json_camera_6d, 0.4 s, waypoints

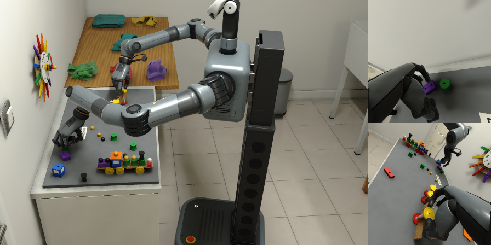R -304 -156 2004, -3 83 56, -43 50 -76, 16, tips 16 24 108, 26 67 110, 6 45 64, -14 43 57. L -472 93 1666, -2 83 56, 77 -35 54, 26, tips 17 -17 108, 27 -75 109, 6 -44 75, -13 -40 67. Base. Camera 1073, 3 -83 -55
{"right": {"position": [-0.304, -0.156, 2.004], "rotation": [0.904, 0.263, -0.337, -0.426, 0.498, -0.755], "gripper": 0.016, "thumb": [0.016, 0.024, 0.108], "index": [0.026, 0.067, 0.110], "middle": [0.006, 0.045, 0.064], "ring": [-0.014, 0.043, 0.057]}, "left": {"position": [-0.472, 0.093, 1.666], "rotation": [-0.643, -0.438, 0.628, 0.765, -0.350, 0.540], "gripper": 0.026, "thumb": [0.017, -0.017, 0.108], "index": [0.027, -0.075, 0.109], "middle": [0.006, -0.044, 0.075], "ring": [-0.013, -0.040, 0.067]}, "base": [0.000, 0.000, 0.000]}

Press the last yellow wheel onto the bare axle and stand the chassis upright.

{"right": {"position": [-0.304, -0.155, 2.004], "rotation": [0.904, 0.260, -0.341, -0.427, 0.497, -0.755], "gripper": 0.001, "thumb": [0.018, 0.029, 0.106], "index": [0.026, 0.061, 0.107], "middle": [0.006, 0.045, 0.064], "ring": [-0.013, 0.043, 0.057]}, "left": {"position": [-0.487, 0.122, 1.645], "rotation": [-0.724, -0.399, 0.562, 0.689, -0.388, 0.612], "gripper": 0.026, "thumb": [0.017, -0.017, 0.108], "index": [0.027, -0.075, 0.109], "middle": [0.006, -0.043, 0.074], "ring": [-0.013, -0.040, 0.066]}, "base": [0.000, 0.000, 0.000]}
